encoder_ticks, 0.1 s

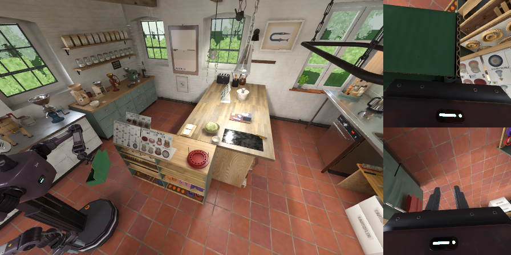R joints 98 102 -100 116 -73 -19 156, 405 -510 135, 33 -21 -92, 79 59 15, 30. L joints 87 56 -98 133 -60 -49 146, 481 138 148, 70 -9 -71, 13 99 0, 9. Torso joints 814. Base. Camera 1054 -890 1226, 25 73 -64, 94 -34 -2
3165,3204,916,3364,1221,1836,3827,30,3035,2687,931,3560,1368,1485,3714,9,814,0,0,2048

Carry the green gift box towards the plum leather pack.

3165,3205,916,3365,1221,1835,3827,30,3035,2690,931,3562,1370,1486,3712,0,814,31,-43,2079
